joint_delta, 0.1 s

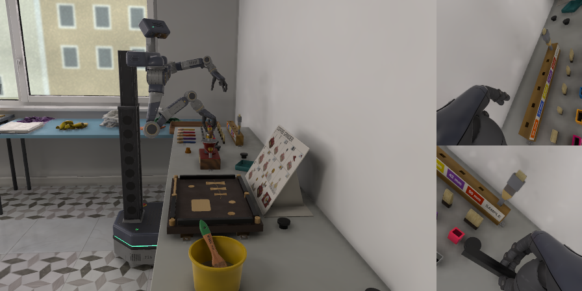R joints 97 18 -107 130 10 -87 15, 386 -183 117, 1 1 -100, 100 7 1, 10, tips 15 32 124, 24 57 125, 7 57 125, -10 43 56, -22 42 51. L joints 77 96 -78 88 114 -69 -30, 490 340 309, 0 0 -100, -76 65 0, 96, tips 15 12 123, 24 -106 124, 6 -107 125, -10 -41 66, -22 -39 60. Torso joints 608. Base. Camera 243 -2150 555, 10 96 -26, 100 -10 2

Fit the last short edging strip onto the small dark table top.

R507505495502505503501490t502520493i498491496m499491496r500499500l501500500 L502502501505500501504500t500500500i500500500r500500500l501500499 B497495500
